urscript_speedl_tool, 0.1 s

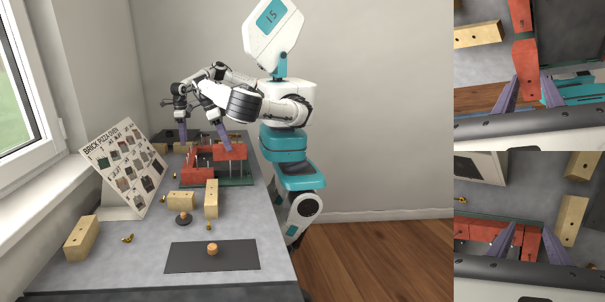R -233 411 1181, 0 100 0, -2 0 100, 59. L -6 348 922, 34 94 1, -2 0 100, 44. Base. Camera 521, -1 37 93, 100 3 0

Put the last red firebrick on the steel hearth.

speedl(in_tool([0.000, 0.000, 0.000, 0.00, 0.00, 0.00]), a=5) # right
rq_move(138) # right
speedl(in_tool([0.007, -0.001, 0.018, 0.00, 0.00, 0.00]), a=5) # left
rq_move(188) # left
set_base([0.000, 0.000, 0.00])
